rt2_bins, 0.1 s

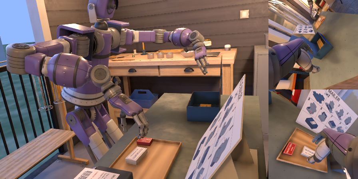R 411 -423 95, 0 0 -100, 99 -16 0, 62, tips 15 8 124, 21 86 125, 4 85 125, -13 85 122. L 553 209 151, 38 -13 -92, -4 99 -15, 37, tips 15 -11 124, 15 -83 126, 7 -43 74, -10 -41 66. Base. Camera 763 -1093 468, -43 86 -28, 90 41 -11

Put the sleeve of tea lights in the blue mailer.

0 128 127 128 128 128 128 89 128 128 128 128 128 128 128 128 128 128 128 128 128 128 128 128 128 128 156 128 128 128 128 128 128 128 128 128 128 128 128 128 128 128
